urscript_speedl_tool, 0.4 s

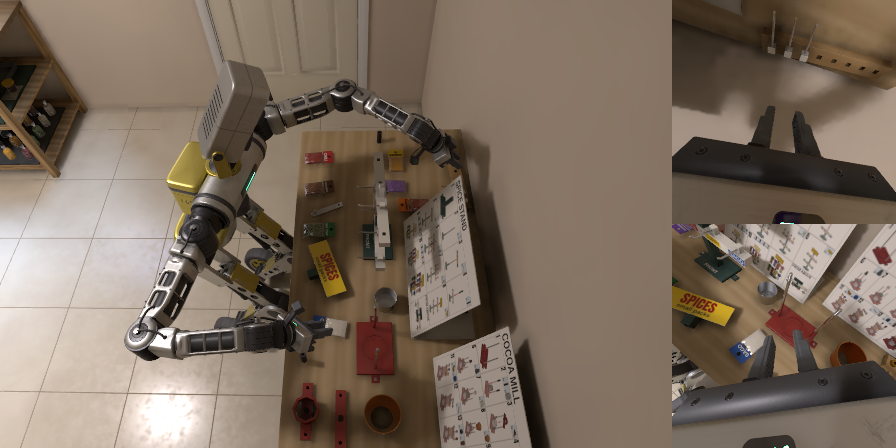R -76 1185 443, 67 66 34, 67 -34 -66, 26. L 352 1203 1012, 66 75 5, -7 0 100, 26. Base. Camera 1402, -3 84 54, 100 4 0

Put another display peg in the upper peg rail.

speedl(in_tool([0.000, 0.000, 0.000, 0.00, 0.00, 0.00]), a=5) # right
rq_move(194) # right
speedl(in_tool([0.065, 0.057, 0.215, -0.03, -0.01, -0.03]), a=5) # left
rq_move(195) # left
set_base([0.000, 0.000, 0.000])
